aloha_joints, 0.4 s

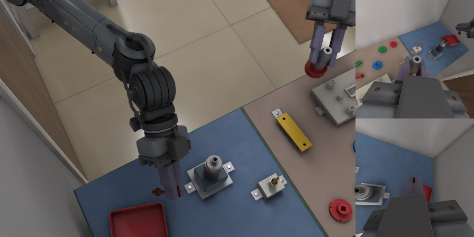R joints -3 20 -25 99 28 -47 -19, 544 -271 178, 76 -19 -62, 19 -85 50, 4. L joints -9 24 -12 118 -38 -34 30, 463 113 260, 63 -53 -56, -64 -77 0, 24. Torso joints 601. Camera 697 -345 914, -36 19 -91, 47 88 0
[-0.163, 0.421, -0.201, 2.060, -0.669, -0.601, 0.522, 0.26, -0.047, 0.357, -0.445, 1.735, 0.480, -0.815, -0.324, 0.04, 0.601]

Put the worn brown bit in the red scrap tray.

[-0.163, 0.421, -0.201, 2.060, -0.670, -0.600, 0.522, 0.00, 0.018, 0.394, -0.337, 1.656, 0.182, -0.973, -0.349, 0.00, 0.601]
